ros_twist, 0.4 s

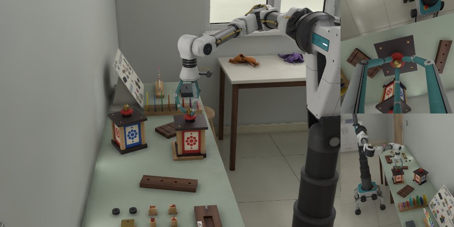R 399 -447 200, 0 0 -100, 68 73 0, 33, tips 0 -22 200, 20 12 200, -19 12 199. Base. Camera 554 1106 872, -4 -92 -40, -100 6 -3

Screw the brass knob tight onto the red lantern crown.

twist: {linear: {x: 0.000, y: 0.000, z: 0.001}, angular: {x: 0.01, y: 0.00, z: 2.08}}
gripper: {position: 0.032}
thumb: {thumb_x: 0.000, thumb_y: 0.000, thumb_z: 0.000}
index: {index_x: 0.000, index_y: 0.000, index_z: 0.000}
middle: {middle_x: 0.000, middle_y: 0.000, middle_z: 0.000}
cmd_vel: {linear: {x: 0.000, y: 0.000}, angular: {z: 0.000}}
